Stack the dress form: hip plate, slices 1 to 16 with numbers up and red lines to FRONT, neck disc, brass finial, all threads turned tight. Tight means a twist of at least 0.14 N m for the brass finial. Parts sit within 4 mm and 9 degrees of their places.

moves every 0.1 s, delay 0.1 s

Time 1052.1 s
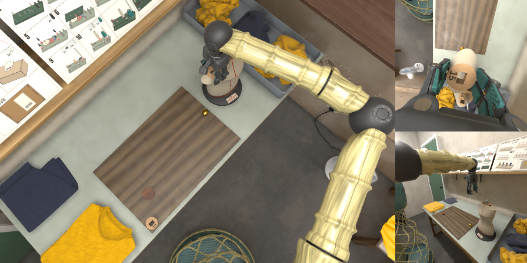C575 R501759376499600498437501578057e604701313

R526502554
R522502547
R517502537
R512504525
R507506515
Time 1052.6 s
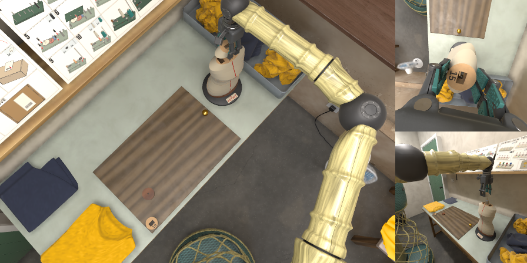C575 R513760401500600499439501579057e598702316

R503504507
hold
hold
hold
R499500499
hold
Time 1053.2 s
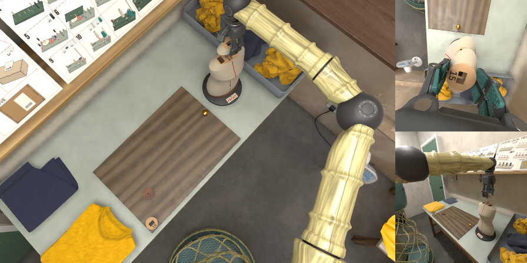C575 R514762404500600500439500579057e597703316

R499500498
hold
hold
hold
hold
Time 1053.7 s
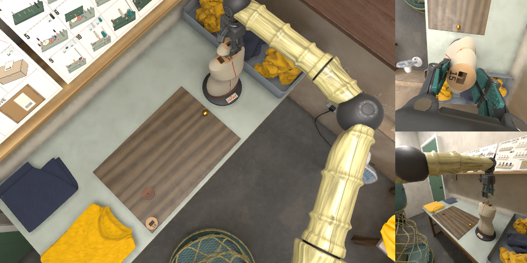C575 R514762404500600500439500579057e597703316

R499506499
R500512499
R500516500
R499515500
R499513499
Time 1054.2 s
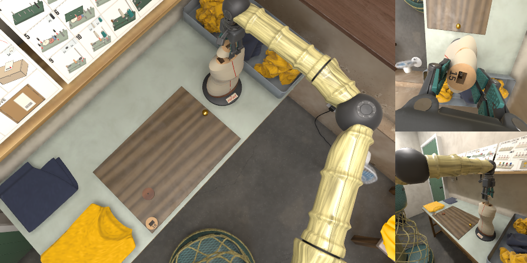C575 R514768404500600499439501579057e597704316

R499511499
R500511499
R500512499
R499517499e501510500
R499519500
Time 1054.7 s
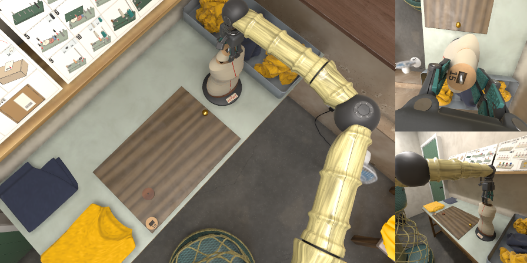C575 R514775404500600500439500579057e597707317

R499515499
R499508499
hold
R499502499
hold
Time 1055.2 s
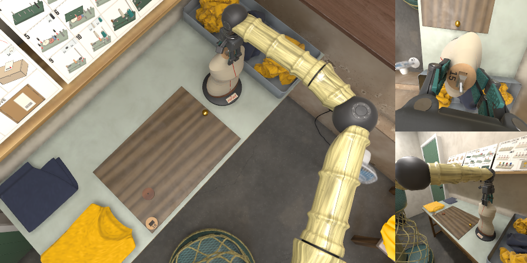C575 R514780404500600500439500579057e597710317

hold
R499502499500500500522
hold
hold
hold
R500495499
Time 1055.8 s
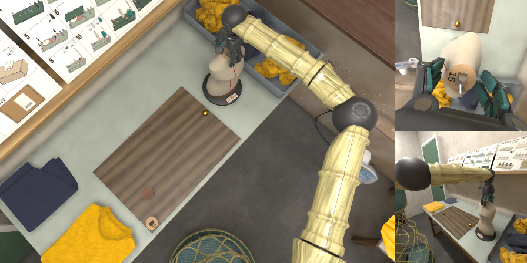C575 R514781404500600500439500579079e597710317

R500488499
R500479499
R500471499
R498462498
R496452494
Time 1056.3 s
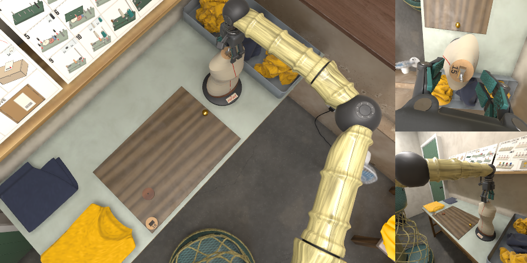C575 R514771404499600500439500579079e598707316

R488463482499500500500
R478492465498500501500e509500496
R472517453498500502500
R471526451498500503500
R471527450497500504500
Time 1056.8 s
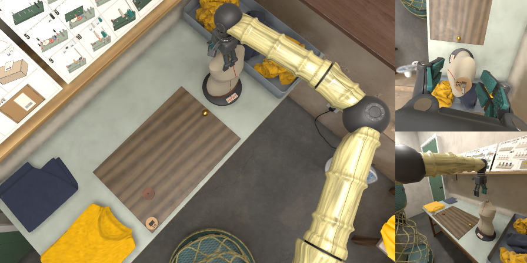C575 R505764387497600498439500579079e601703315

R472526448496499504500
R474526447496499504500
R474527447496499505500e507514498
R474527448496499505500e505517499
R474528447496499505500
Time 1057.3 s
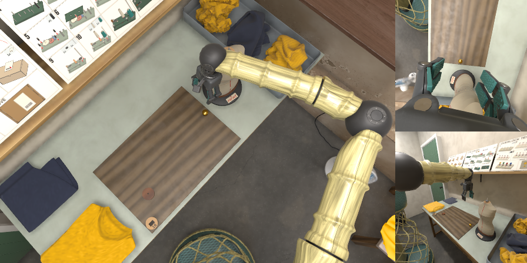C575 R491778359490599493438500579079e605708313

R475527447496499504500
R475527446496499504500
R475526447497499503500
R475528447498497502500
R475527447499496501500e485513507
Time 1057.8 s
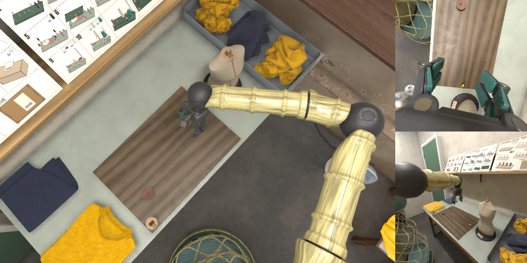C575 R478792330485598487436500577079e604715314

R476527447500497500500
R476526447500497500500
R475525447501496499500e472513510
R475527447502496498500
R475527448502497497500
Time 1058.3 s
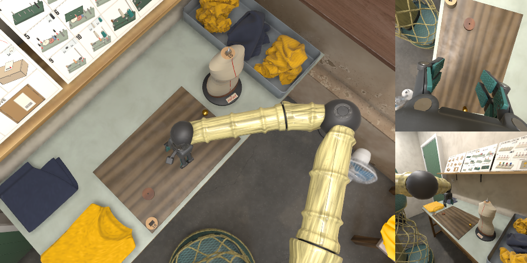C575 R465806301487598487431500573079e592721319

R476526448503497497500
R476525448504497497500e450516509
R476526447504497497500e445518507
R476526447503497496500e441521504
R476524449504497496500e440521501
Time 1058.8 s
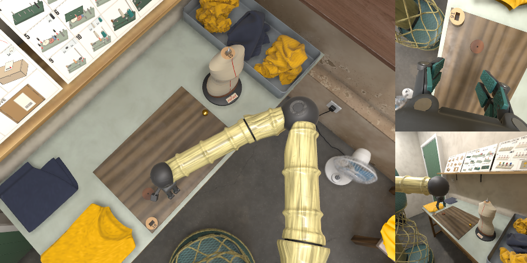C575 R453821272494600493427500568079e565729324

R476526448503498497500
R476526448503499498500
R477527448503499498500e441528489
R480529455e451531486
R485532467e466530486
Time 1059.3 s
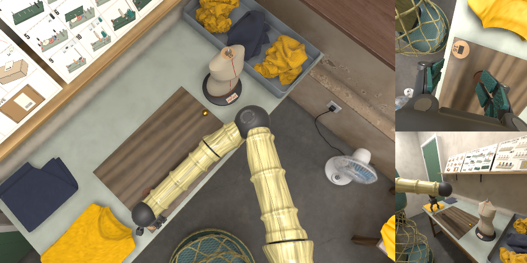C575 R440836244500600499425500566079e531742321

R492531481500500500500e480525489
R497525491
R499515498
R500506499
R500501500
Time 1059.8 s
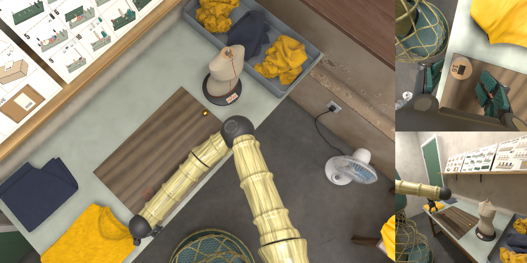C575 R437849236500600499425500566079e520754316

hold
hold
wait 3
R501500501
hold
R500499500
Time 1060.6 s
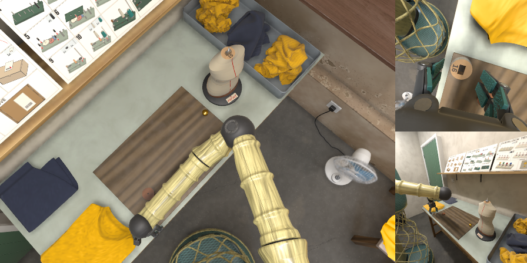C575 R437849237500600499425500566079e520754316

hold
R500501499
R499507499
R499512499
R499516500
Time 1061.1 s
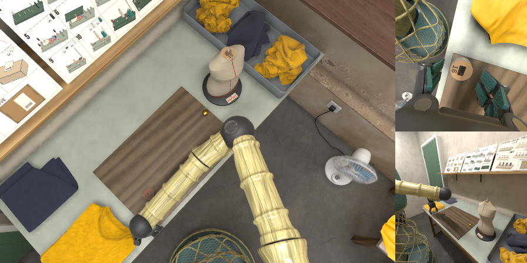C575 R437850236500600499425500566079e520754316

R499517500
R500515499e500511496
R501512499e502510497
hold
hold
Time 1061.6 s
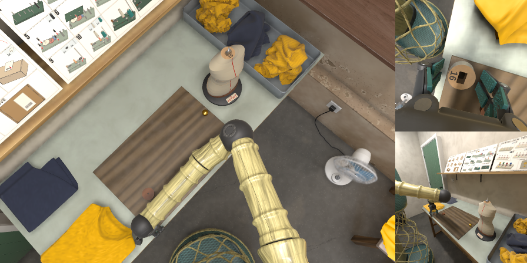C575 R437858236500600499425500566079e520759314

R500500500
hold
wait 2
R499500500501500500460
R499500500501500500460
R500500500500500500460
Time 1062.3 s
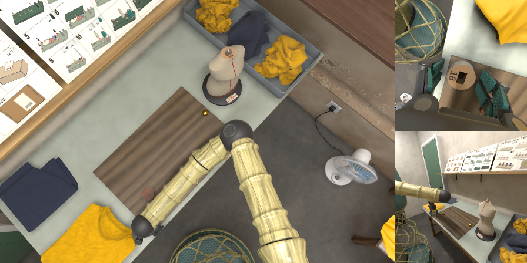C575 R437858236500600500425500566072e520759314

R500500500500500500460
R500500499500500500490
R500500499500500500490
R500496500500500500490
R500490500
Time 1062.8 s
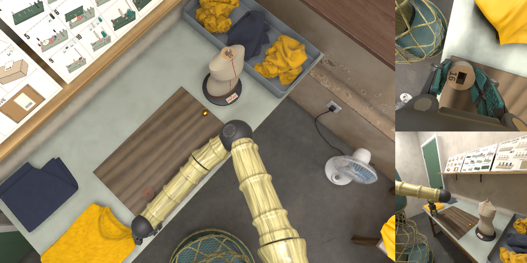C575 R437858236500600500425500566053e520759314

R500481500
R500471500
R501461503e505478508
R504453509e511473510
R509451519e520465513
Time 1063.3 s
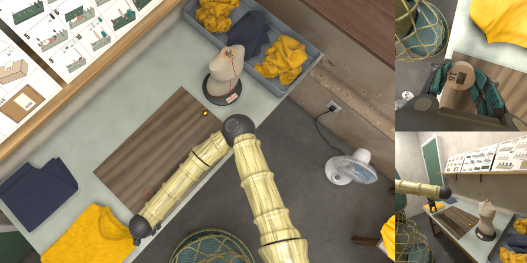C575 R437843237499600500425499566053e521752317

R514454532e532463514
R519460541499500499500e543466513
R522467547
R523471550
R523471550500501499500
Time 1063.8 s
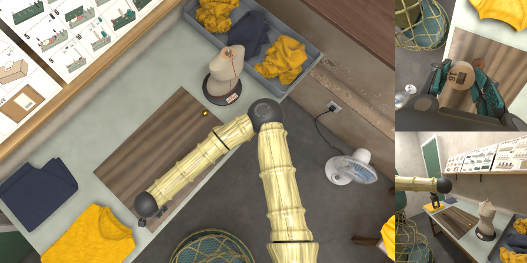C575 R445823255499600500425500566053e540733324

R524471549e549476501
R523472549500502499500
R524472550
R524472550501501500500
R523471549501502500500
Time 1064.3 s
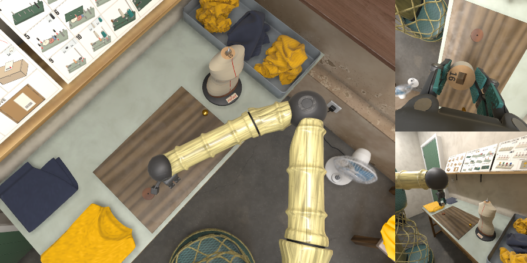C575 R459805285500600499426500568053e567719324

R522471549e539485492
R523471549500502499500e535489491
R523472549500502499500e531488491
R523472549500502499500e528488491
R523472548500502500500
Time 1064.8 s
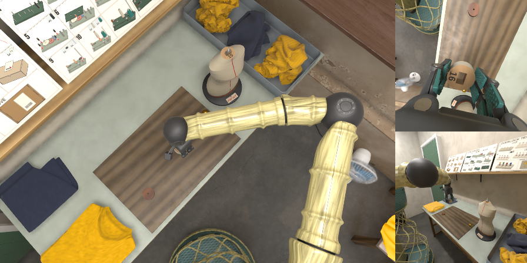C575 R471790313500600499429500570053e588710320

R523471548501503500500
R522470549501503499500
R522472549500503499500
R522472549500503500500e513494494
R523473549501503500500e510495495
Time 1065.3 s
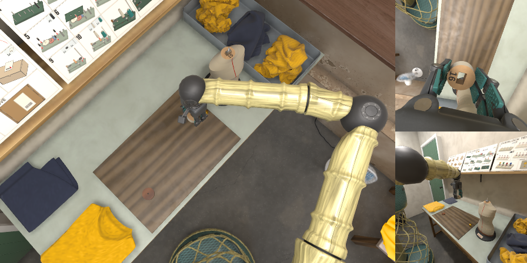C575 R483774340500600499433501574053e600704315

R524475549501503499500e507493496
R524479551501503499500e505494497
R525482552501503500500e502498499
R526486552501503500500
R527490553501503499500
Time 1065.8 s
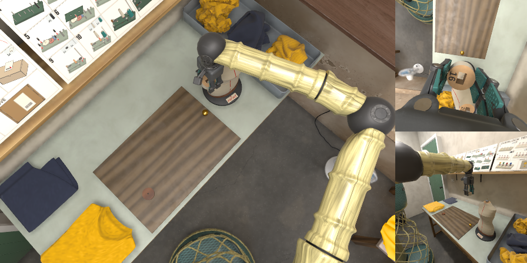C575 R496762369499600499437500577053e604702313

R527494553501502499500
R526498552501502500500
R523500547
R520501539
R514502528
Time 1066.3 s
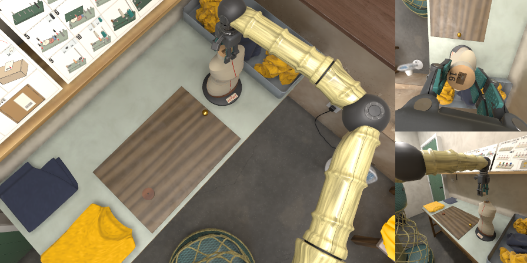C575 R510760397499600499439500580053e600701315

R508505517501500499500
R503505508
R500503503
hold
hold
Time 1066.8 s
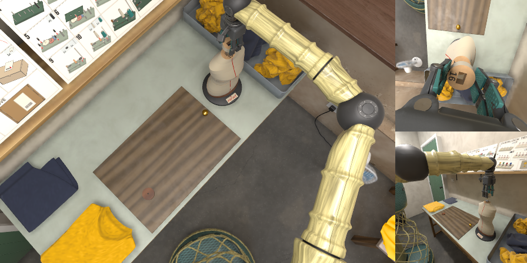C575 R514762404500600500439500580053e597702316

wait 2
R499505499
R499512498
R499516498
R499516499
R499513499e500508501
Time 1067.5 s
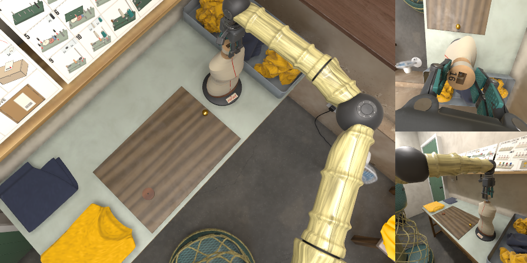C575 R514766404500600500439500580053e597704316

R499510499e501507500
R500510499e501505500
R500509499e500505501
R499509499
R499507500
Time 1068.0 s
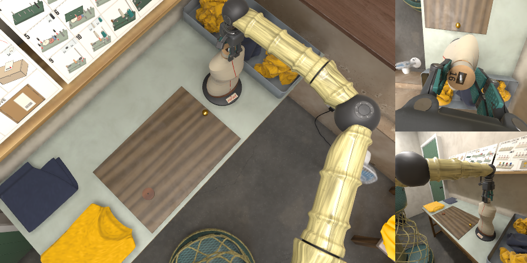C575 R514773404500600499439500580053e597707317

hold
R499502499
hold
hold
R500502500500500500527
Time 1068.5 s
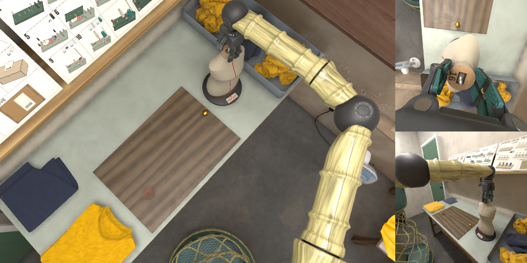C575 R514775404500600500440500580053e597708317

hold
R499501499
hold
R499498499
hold
